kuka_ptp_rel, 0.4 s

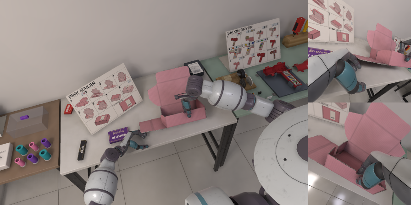R joints 70 25 -58 99 48 -102 62, 672 -14 986, -39 4 -92, 92 -8 -39, 0, tips 21 47 153, 29 64 155, 6 65 154. L joints 33 58 -36 93 116 -35 0, 653 278 889, -9 -82 -57, -99 10 1, 54, tips 21 -21 153, 30 -96 154, 6 -96 154. Torso joints 536. Base. Camera -27 309 2029, 63 -12 -77, -31 -94 -11

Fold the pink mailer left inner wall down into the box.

R: PTP_REL {A1 -5.27, A2 3.52, A3 -5.20, A4 10.73, A5 -15.69, A6 5.13, A7 6.77}
R: GRIP(0.4)
L: PTP_REL {A1 0.46, A2 0.29, A3 -1.00, A4 1.79, A5 -1.76, A6 1.31, A7 2.54}
